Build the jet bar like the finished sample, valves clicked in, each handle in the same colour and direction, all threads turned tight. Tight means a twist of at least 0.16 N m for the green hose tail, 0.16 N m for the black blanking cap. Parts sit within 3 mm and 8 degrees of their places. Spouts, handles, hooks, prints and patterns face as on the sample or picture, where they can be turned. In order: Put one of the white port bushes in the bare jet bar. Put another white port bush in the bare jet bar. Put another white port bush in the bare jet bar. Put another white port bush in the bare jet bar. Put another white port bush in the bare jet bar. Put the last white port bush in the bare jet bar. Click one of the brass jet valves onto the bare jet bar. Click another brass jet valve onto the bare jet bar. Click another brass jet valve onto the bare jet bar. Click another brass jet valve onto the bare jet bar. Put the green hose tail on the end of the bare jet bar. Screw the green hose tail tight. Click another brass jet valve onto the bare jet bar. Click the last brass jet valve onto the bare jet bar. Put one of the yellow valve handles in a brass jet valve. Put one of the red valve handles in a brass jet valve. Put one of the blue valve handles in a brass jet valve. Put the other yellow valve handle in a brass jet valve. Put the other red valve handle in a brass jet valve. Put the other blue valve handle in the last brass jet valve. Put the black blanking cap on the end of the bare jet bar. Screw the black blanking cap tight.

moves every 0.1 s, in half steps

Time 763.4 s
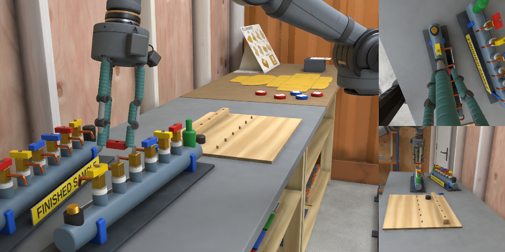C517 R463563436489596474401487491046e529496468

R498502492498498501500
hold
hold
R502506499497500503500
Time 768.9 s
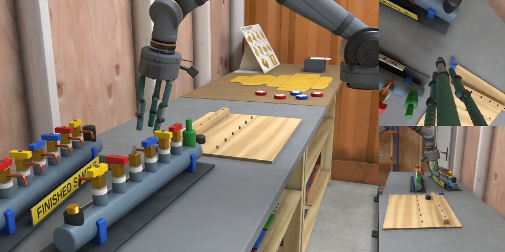C517 R471582526478597512423476559036e541488507

R507544584508522506500
R505540563508516504500
R501530537505510503500
R500516515503506503500
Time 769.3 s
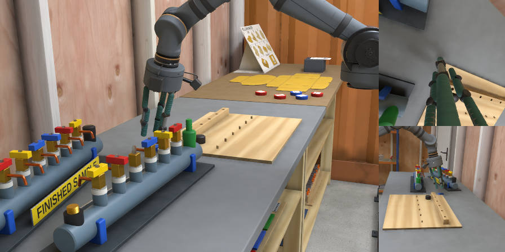C517 R472590538478596518430471566036e540493512

R501506504
hold
hold
hold
R495512497504502499500
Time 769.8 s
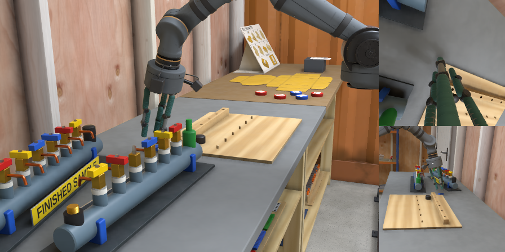C517 R472590538477596519431470566036e540492512

R491524497506502500500
R487532500506500500500
R491530505
R494526506
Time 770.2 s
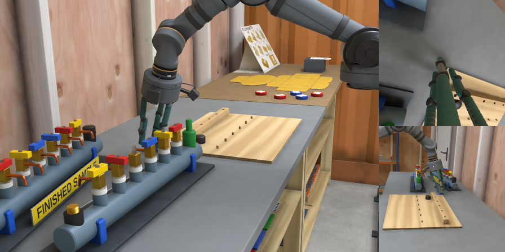C517 R470596538477595522431468565036e537497511

R495520506
R496512501
hold
hold
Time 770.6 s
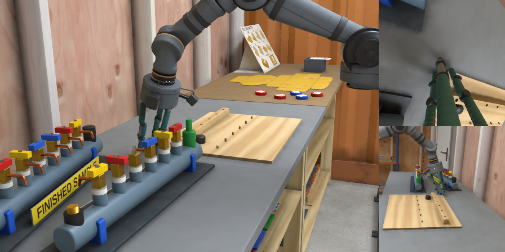C517 R469599539477595522431468565036e535499511

R502500499500500500464
hold
hold
hold
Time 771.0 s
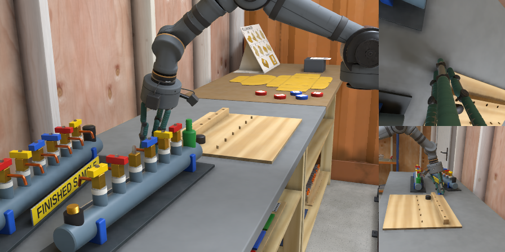C517 R469599539477595522431468565023e535499511

hold
hold
hold
hold
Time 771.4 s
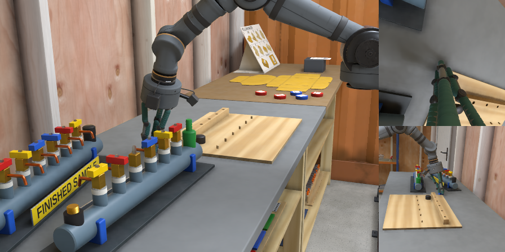C517 R469599539477595522431468565017e535499511

hold
hold
R499478498500502500500
R500454492498506501500
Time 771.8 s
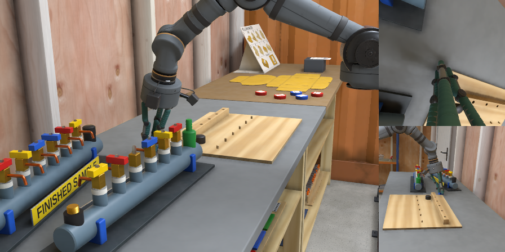C517 R469597539477595522432468566017e536498511

R500438466497512503500
R500434439495516506500
R499434423494518506500
R500436418493520504500
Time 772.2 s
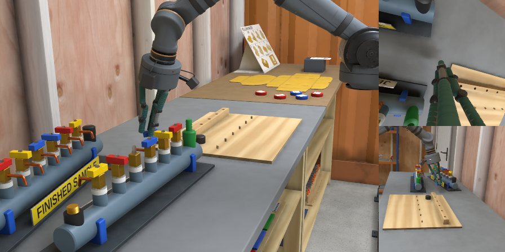C517 R469583527475595522441468574017e540488504

R501440416491520505500
R500446412491520505500
R499452410491520505500
R498456406494520506500
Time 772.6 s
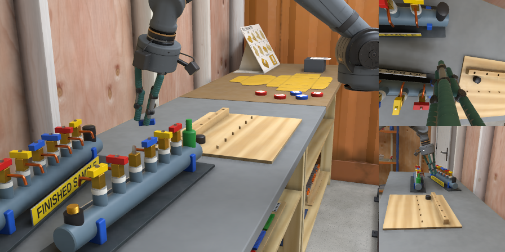C517 R469571508475595519455471584017e544481493

R499462404494520506500
R501466403491520505500
R501470401491520505500
R498472400491518505500
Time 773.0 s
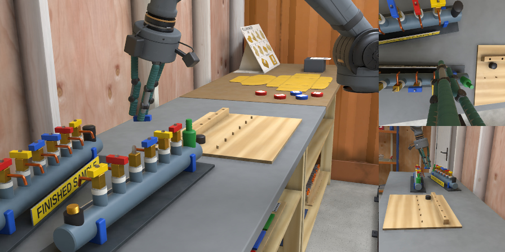C517 R469563487473595518470474592017e546477481

R500480398491518505500
R500488398491520505500
R500504399492520507500
R499516404492518507500
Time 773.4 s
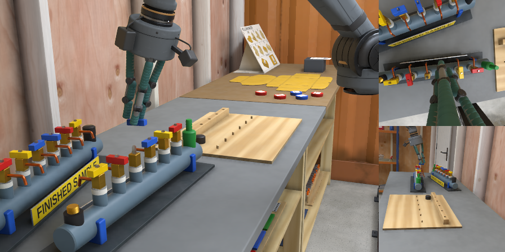C517 R469560464472595516485479597017e546477469

R500520427493514504500
R498514454494510502500
R499508477
hold
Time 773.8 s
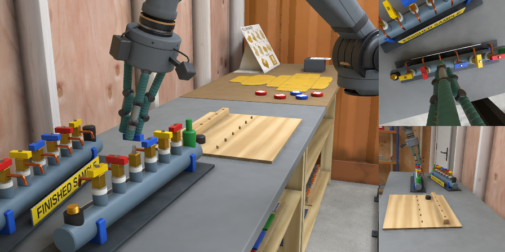C517 R469563452471595515493483598017e544479462

hold
hold
R500500500
R500502500501500502500
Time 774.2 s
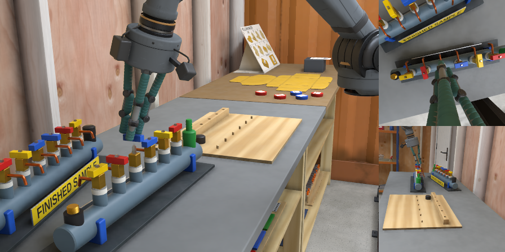C517 R470563452471595514493483598017e545479462

R500504500504500507500
R500508500507498510500
R500512500504498507500
R500516500
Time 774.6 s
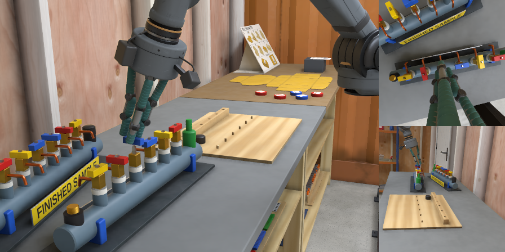C517 R470565452466592517493479598017e546478462

R500516500
R500514500e495508506
R500512500
hold
